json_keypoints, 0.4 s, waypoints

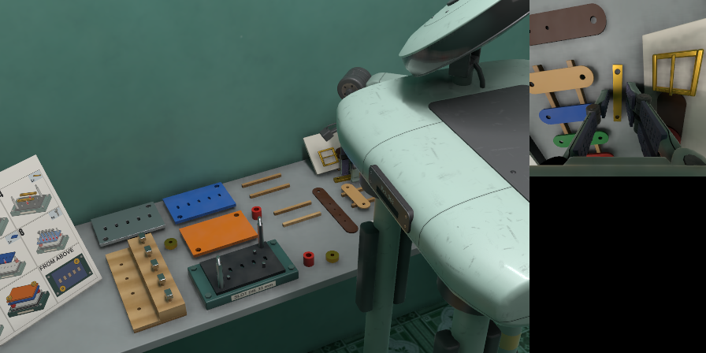R 685 -60 800, -1 0 -100, 100 -2 -1, 27. Base. Camera -632 519 1774, 80 -21 -57, -29 -96 -5
{"arm": {"points": [685.9, -60.3, 920.3, 661.5, -59.3, 800.5, 708.5, -60.2, 800.2]}, "base": [0.0, 0.0, 0.000]}

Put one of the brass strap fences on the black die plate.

{"arm": {"points": [685.7, -60.6, 919.6, 671.5, -59.8, 799.7, 698.5, -60.3, 799.6]}, "base": [-0.4, -0.2, 0.000]}
